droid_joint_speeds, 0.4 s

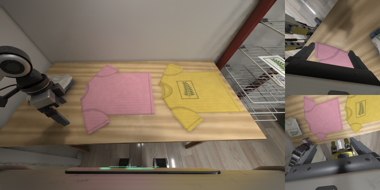R joints 150 -12 -128 51 -17 100 -133, 399 55 1280, 0 0 -100, 0 -100 0, 110. L joints 60 81 -68 129 88 -91 -10, 294 309 923, -12 -3 -99, 84 53 -12, 110. Torso joints 420. Base. Head 0 54. Camera 113 0 1283, 58 0 -81, 0 -100 0

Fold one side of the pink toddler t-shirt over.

[0.00, 0.00, 0.00, 0.01, 0.00, -0.01, 0.00, 0.00, 0.21, -0.48, -0.48, 0.25, -0.46, 0.11, -0.16, 0.00, 0.002, 0.000, 0.000, 0.000, 0.00, 0.00]
